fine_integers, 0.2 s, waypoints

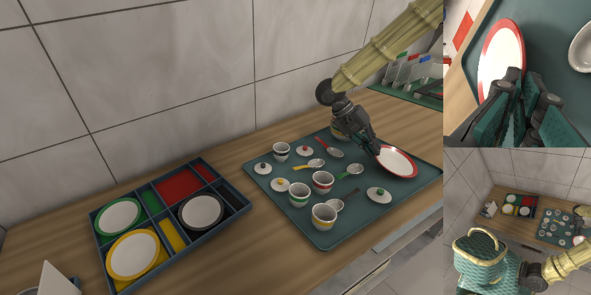R 508 -543 63, -64 -23 -73, 69 24 -68, 6. Base. Camera 299 162 559, 68 -43 -59, -60 -79 -11
50752,-54287,6296,-14995,-21139,8336,567,0,0,0

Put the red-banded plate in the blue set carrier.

50961,-54209,8654,-14288,-20161,9540,36,4,0,2
